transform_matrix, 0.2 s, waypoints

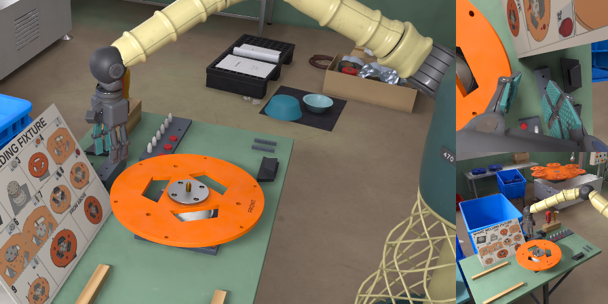R 914 -430 128, -1 1 -100, 34 -94 -1, 50. Base. Camera 1309 812 911, -44 -74 -51, -88 46 9
matrix: 0.941 0.339 -0.008 0.914 0.339 -0.941 0.008 -0.430 -0.004 -0.010 -1.000 0.128; gripper: 0.050
base: 0.000 0.000 0.000

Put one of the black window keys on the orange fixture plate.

matrix: 0.805 0.593 0.002 0.952 0.593 -0.805 -0.001 -0.484 0.001 0.002 -1.000 0.113
base: 0.000 0.000 -0.001
